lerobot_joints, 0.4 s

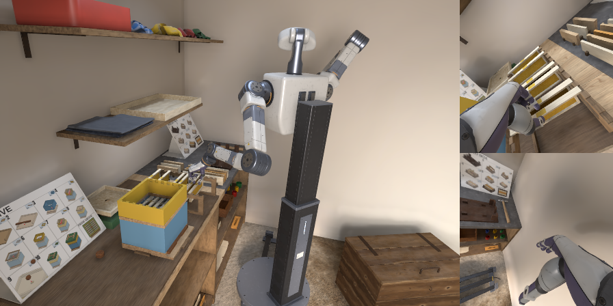R joints 1 140 -38 122 -28 7 155, 412 -470 462, 0 0 -100, 100 0 0, 96, tips 15 -12 123, 21 106 124, 4 106 125, -13 107 122, -28 104 102. L joints -47 18 16 127 -5 -57 53, 245 415 139, 0 0 -100, -71 -70 0, 6, tips 15 -31 124, 16 -61 125, 6 -43 75, -10 -40 66, -21 -39 60. Torso joints 927. Base. Camera -990 971 835, 80 -49 -36, -50 -86 5
{"right_j1.pos": 1.3, "right_j2.pos": 140.2, "right_j3.pos": -37.6, "right_j4.pos": 122.5, "right_j5.pos": -27.6, "right_j6.pos": 6.9, "right_j7.pos": 155.0, "right_grip.pos": 100, "right_thumb_x.pos": 15.0, "right_thumb_y.pos": -12.0, "right_thumb_z.pos": 123.1, "right_index_x.pos": 21.1, "right_index_y.pos": 105.7, "right_index_z.pos": 124.2, "right_middle_x.pos": 4.0, "right_middle_y.pos": 106.3, "right_middle_z.pos": 125.3, "right_ring_x.pos": -12.5, "right_ring_y.pos": 106.7, "right_ring_z.pos": 121.6, "right_little_x.pos": -28.1, "right_little_y.pos": 104.4, "right_little_z.pos": 102.2, "left_j1.pos": -47.3, "left_j2.pos": 17.7, "left_j3.pos": 16.3, "left_j4.pos": 126.7, "left_j5.pos": -5.0, "left_j6.pos": -57.2, "left_j7.pos": 53.2, "left_grip.pos": 7, "left_thumb_x.pos": 15.1, "left_thumb_y.pos": -31.1, "left_thumb_z.pos": 124.4, "left_index_x.pos": 15.6, "left_index_y.pos": -61.4, "left_index_z.pos": 125.0, "left_middle_x.pos": 6.2, "left_middle_y.pos": -43.5, "left_middle_z.pos": 74.7, "left_ring_x.pos": -9.7, "left_ring_y.pos": -40.3, "left_ring_z.pos": 66.3, "left_little_x.pos": -21.2, "left_little_y.pos": -39.1, "left_little_z.pos": 59.7, "t1.pos": 926.9, "forward.pos": 0.0, "left.pos": 0.0, "turn_left.pos": 0.0}

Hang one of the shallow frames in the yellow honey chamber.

{"right_j1.pos": 1.2, "right_j2.pos": 140.2, "right_j3.pos": -37.5, "right_j4.pos": 122.5, "right_j5.pos": -27.6, "right_j6.pos": 6.9, "right_j7.pos": 155.0, "right_grip.pos": 100, "right_thumb_x.pos": 14.9, "right_thumb_y.pos": -12.0, "right_thumb_z.pos": 123.1, "right_index_x.pos": 21.1, "right_index_y.pos": 105.6, "right_index_z.pos": 124.2, "right_middle_x.pos": 3.9, "right_middle_y.pos": 106.3, "right_middle_z.pos": 125.3, "right_ring_x.pos": -12.6, "right_ring_y.pos": 106.7, "right_ring_z.pos": 121.6, "right_little_x.pos": -28.1, "right_little_y.pos": 104.3, "right_little_z.pos": 102.2, "left_j1.pos": -46.7, "left_j2.pos": 17.2, "left_j3.pos": 15.7, "left_j4.pos": 124.9, "left_j5.pos": -5.8, "left_j6.pos": -55.8, "left_j7.pos": 53.2, "left_grip.pos": 6, "left_thumb_x.pos": 15.2, "left_thumb_y.pos": -31.0, "left_thumb_z.pos": 124.5, "left_index_x.pos": 15.9, "left_index_y.pos": -62.2, "left_index_z.pos": 125.7, "left_middle_x.pos": 6.1, "left_middle_y.pos": -43.3, "left_middle_z.pos": 74.9, "left_ring_x.pos": -9.7, "left_ring_y.pos": -40.3, "left_ring_z.pos": 66.5, "left_little_x.pos": -21.1, "left_little_y.pos": -38.9, "left_little_z.pos": 60.1, "t1.pos": 926.9, "forward.pos": -0.1, "left.pos": 0.0, "turn_left.pos": 0.0}
